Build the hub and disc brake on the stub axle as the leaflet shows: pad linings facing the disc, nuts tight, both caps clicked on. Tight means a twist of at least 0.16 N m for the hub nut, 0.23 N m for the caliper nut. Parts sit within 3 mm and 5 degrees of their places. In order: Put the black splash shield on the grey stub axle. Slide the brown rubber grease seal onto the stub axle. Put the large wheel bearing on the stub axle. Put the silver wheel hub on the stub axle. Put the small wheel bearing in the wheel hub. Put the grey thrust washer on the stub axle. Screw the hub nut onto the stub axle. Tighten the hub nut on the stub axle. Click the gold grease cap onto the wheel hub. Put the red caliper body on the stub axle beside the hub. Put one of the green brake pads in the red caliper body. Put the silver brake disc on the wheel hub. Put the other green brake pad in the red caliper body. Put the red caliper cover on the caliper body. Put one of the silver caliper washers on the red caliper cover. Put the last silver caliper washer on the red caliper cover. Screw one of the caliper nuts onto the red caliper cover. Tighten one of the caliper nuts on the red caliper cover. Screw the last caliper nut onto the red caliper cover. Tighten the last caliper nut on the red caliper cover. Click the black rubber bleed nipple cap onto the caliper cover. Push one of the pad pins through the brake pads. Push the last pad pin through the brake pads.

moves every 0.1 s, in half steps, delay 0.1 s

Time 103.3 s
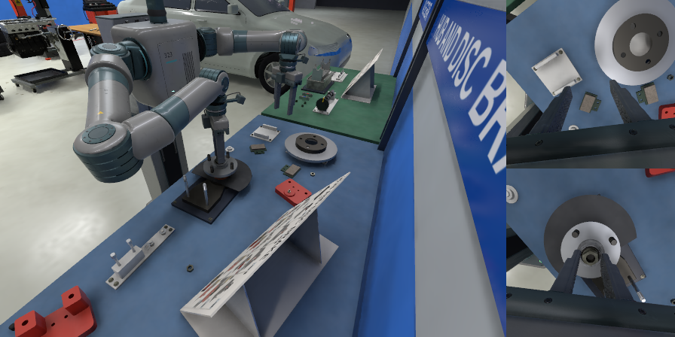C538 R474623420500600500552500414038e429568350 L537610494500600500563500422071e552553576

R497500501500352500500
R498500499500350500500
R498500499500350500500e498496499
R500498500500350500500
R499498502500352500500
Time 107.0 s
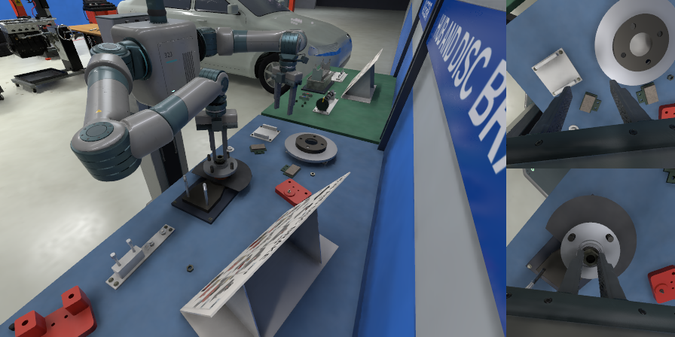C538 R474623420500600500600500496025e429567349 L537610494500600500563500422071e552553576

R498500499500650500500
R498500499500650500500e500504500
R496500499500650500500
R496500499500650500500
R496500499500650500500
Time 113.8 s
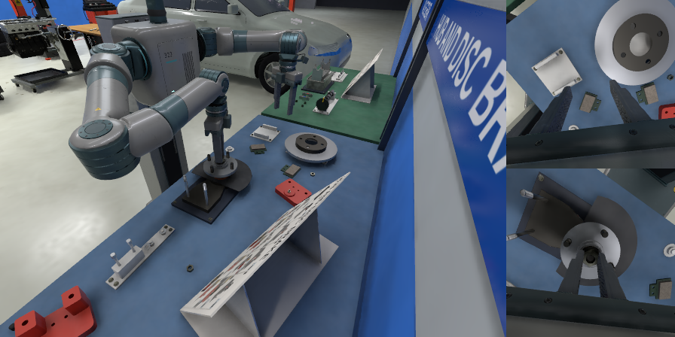C538 R474623420500600501530499595025e429566349 L537610494500600500563500422071e552553576

R498498499498648499500e502502501
R498498499500650500500
R498498499500650500500
R498498499500650500500
R498498499499648502500e502502501
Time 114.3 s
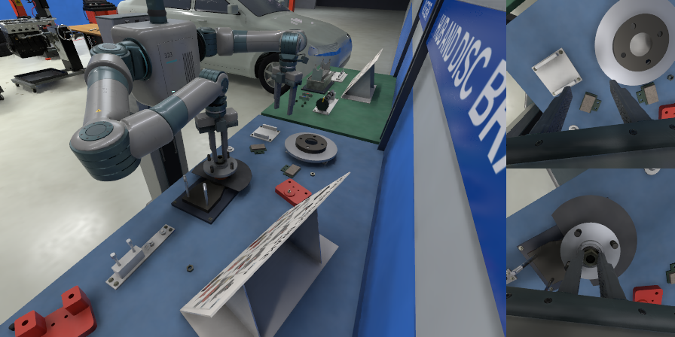C538 R474623420500600500597500525025e429567349 L537610494500600500563500422071e552554576

R498498499499648502500
R498498499500650500500
R498498499500650500500
R496498499500650500500
R496498499499648502500e502504501
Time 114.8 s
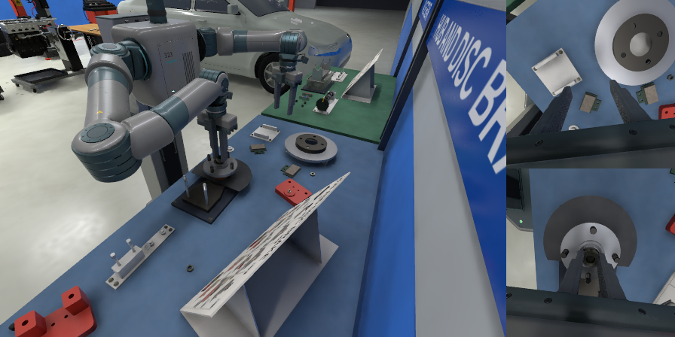C538 R475624420501600500573500432025e429568350 L537610494500600500563500422071e552553576

R496498499500648500500
R496498499500650500500
R496498499500650500500
R496498499500650500500e501504503
R496498501500648500500
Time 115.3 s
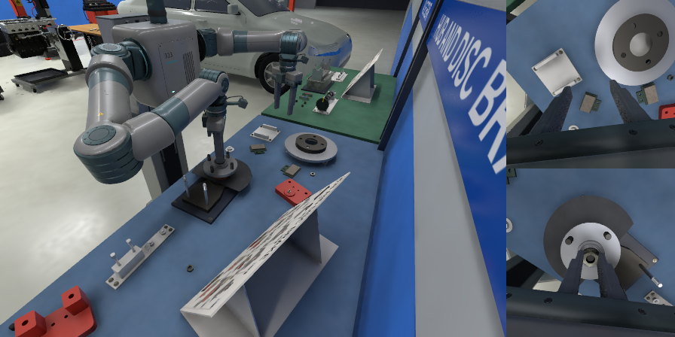C538 R475624420500600500481500402025e429570350 L537610494500600500563500422071e552554576

R496498501500648500500
R496498501500648500500
R496498501500650500500e500504500
R496498501500650500500
R497498501500622500500
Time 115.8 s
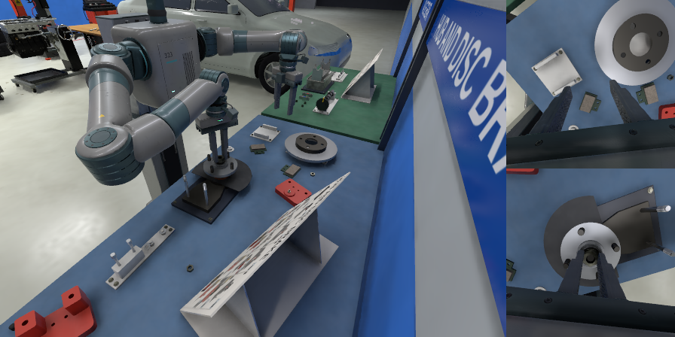C538 R475624420500600500407500463025e429570350 L537610494500600500563500422071e552553576

R497498501500578500500
hold
hold
hold
hold
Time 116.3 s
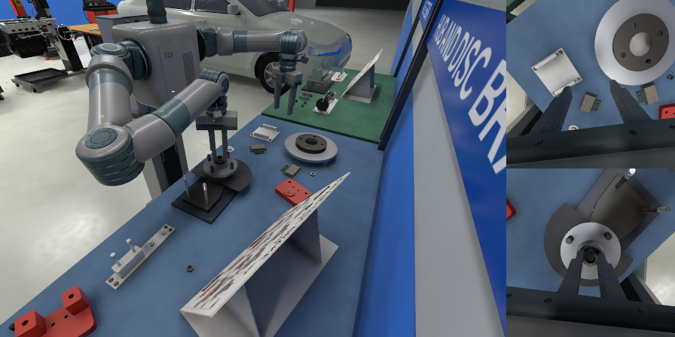C538 R474624420500600500400500496025e429571350 L537610494500600500563500422071e552553576

R497498501500500500514
R497498501500500500513
hold
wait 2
R497498501500472500500
R497498501500428500500
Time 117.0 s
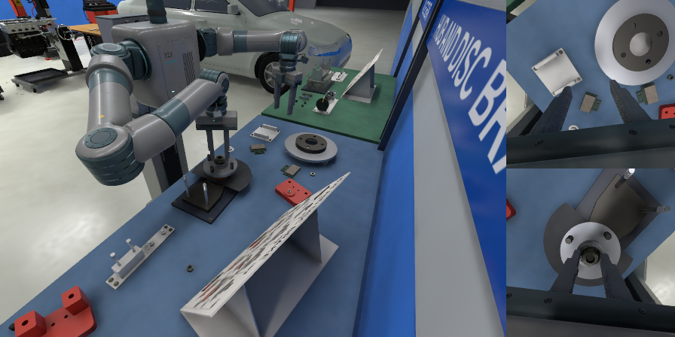C538 R474624420500600500400500496038e429571350 L537610494500600500563500422071e552553576

R497498501500388500500
R497498501500364500500e499492497
R500498500500356500500
R500498500500352500500
R498498499500352500500
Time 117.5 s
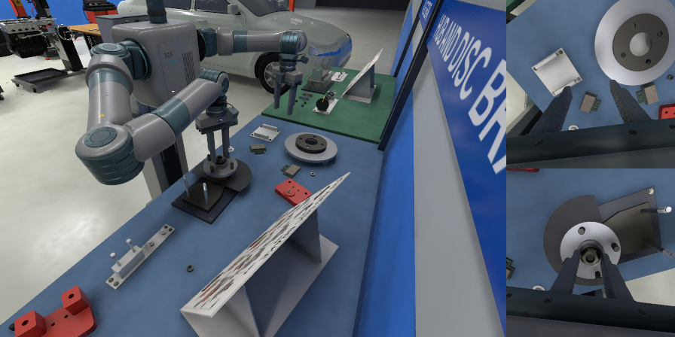C538 R474624420500600500431500428038e429570350 L537610494500600500563500422071e552553576

R497498501502350501500
R497498501502352501500e497492497
R497498501502350501500
R499500502500352500500
R499500502501350498500
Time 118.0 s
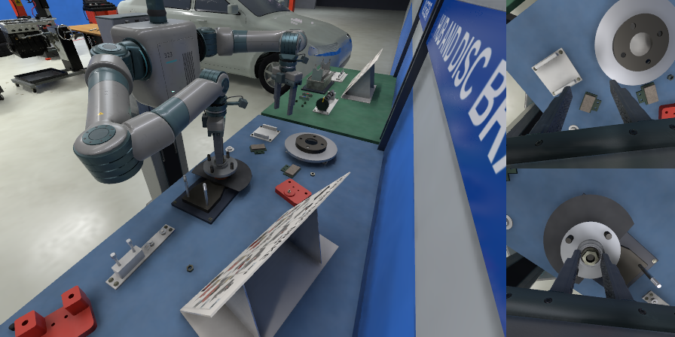C538 R474624420500600500524500403038e429569350 L537610494500600500563500422071e552554576

R499498502501352498500
R498498499500352500500e497494497
R498498499500352500500
R498498499500350500500
R497498501500350500500
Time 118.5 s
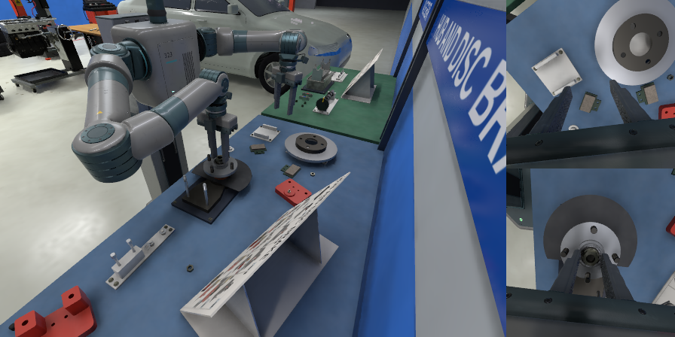C538 R474624420500600500595500468038e429568349 L537610494500600500563500422071e552553576

R497498501500350500500e502492501
R497498501500352500500
R497498501500352500500
R497498501500352500500
R497500501500350500500
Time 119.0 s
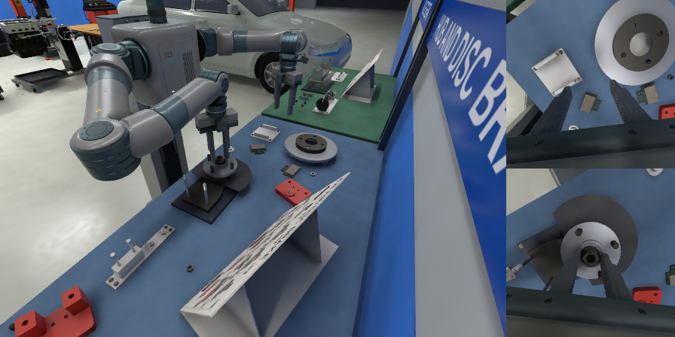C538 R474624420500600500578500563038e429567349 L537610494500600500563500422071e552553576

R497500501500350500500e502494501
R497500501500350500500
R500498500500352500500
R500498500500352500500
R500498500500380500500
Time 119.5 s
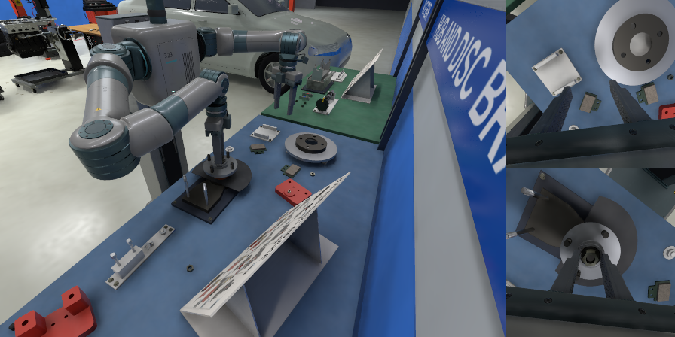C538 R474624420500600500488500599038e429566349 L537610494500600500563500422071e552553576

R497498501500422500500
hold
hold
hold
R498498499500500500462
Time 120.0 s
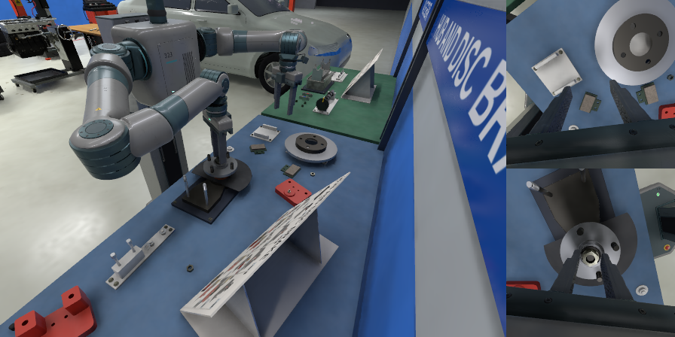C538 R474624420500600500447499585038e429566349 L537610494500600500563500422071e552553576

hold
hold
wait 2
R497498501500528500500
R497498501498570499500e504496501
R497498501498610499500
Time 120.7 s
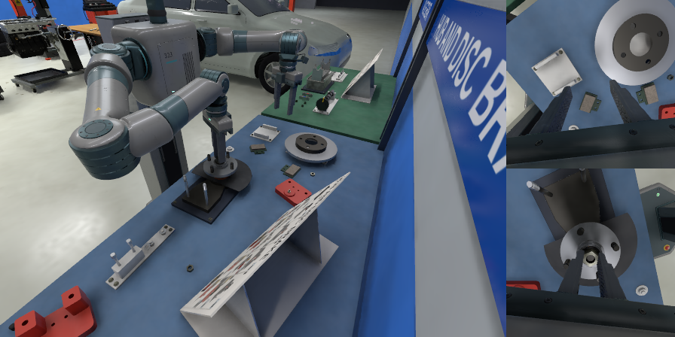C538 R474624420500600500452499588025e429566349 L537610494500600500563500422071e552553576

R497498501500634500500
R498498499500644500500
R498498499498646499500
R498498499498648499500e502500501
R498498499498648499500
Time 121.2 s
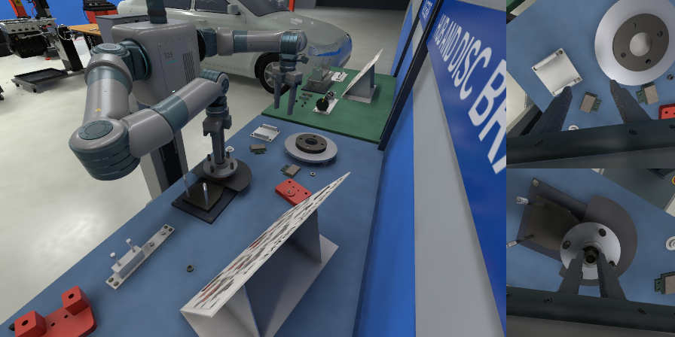C538 R474624420500600500538500592025e429567349 L537610494500600500563500422071e552554576

R498498499500648500500
R498498499500648500500
R498498499500648500500
R498498499499648502500
R498498499499648502500e505502504
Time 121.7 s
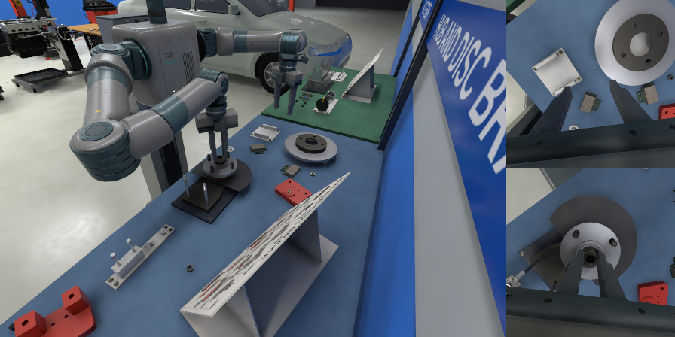C538 R474624420500600500598499518025e429568349 L537610494500600500563500422071e552554576

R498498499499648502500
R498498499499648502500
R498498499500648500500
R496498499500648500500
R496498499500646500500e501504503
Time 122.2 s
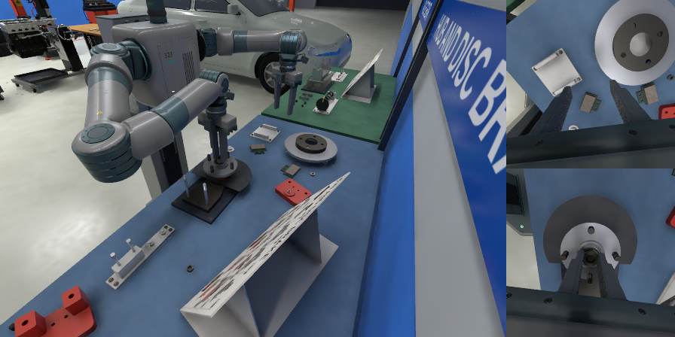C538 R475624420501600500568500427025e429569350 L537610494500600500563500422071e552553576

R496498499500646500500
R496498499500648500500
R496498499500648500500
R496498501500648500500e503504503
R496498501500648500500
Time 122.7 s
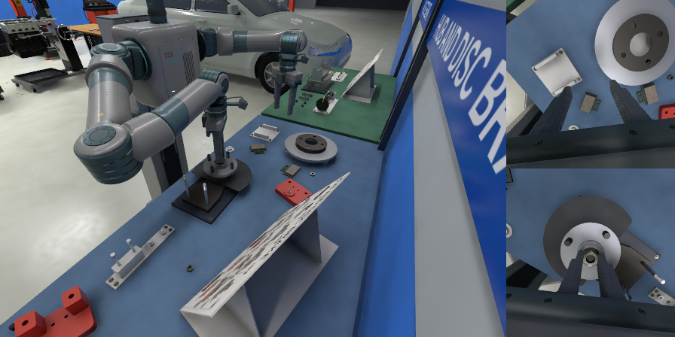C538 R475624420500600500476500403025e429570350 L537610494500600500563500422071e552553576

R496498501500648500500
R496498501500640500500
R497498501500626500500e499504497
R497498501500606500500
R497498501500588500500
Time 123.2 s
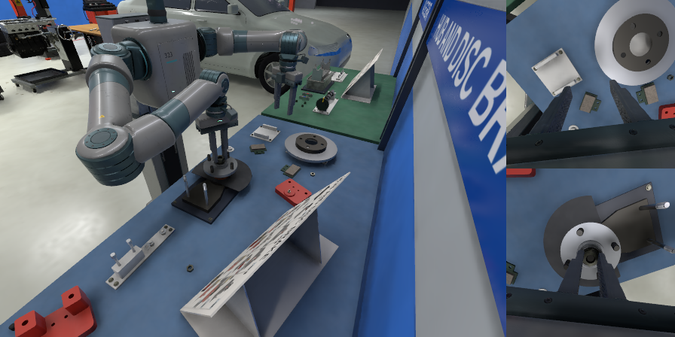C538 R475624420500600500407500462025e429571350 L537610494500600500563500422071e552553576

R497498501500564500500
hold
hold
hold
hold
